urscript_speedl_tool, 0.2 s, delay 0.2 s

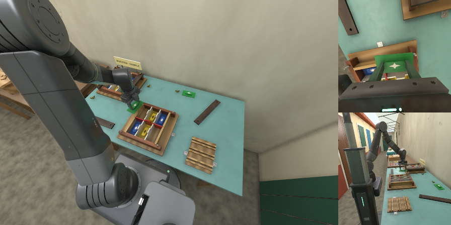R -223 586 455, 0 100 0, 47 0 88, 59. Base. Head -68 56. Camera 710, 0 83 56, 100 0 0

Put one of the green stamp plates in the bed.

speedl(in_tool([-0.056, 0.009, 0.054, -0.01, -0.02, -0.11]), a=5)
rq_move(142)
set_base([0.000, 0.000, 0.00])
set_head([0.00, 0.00])
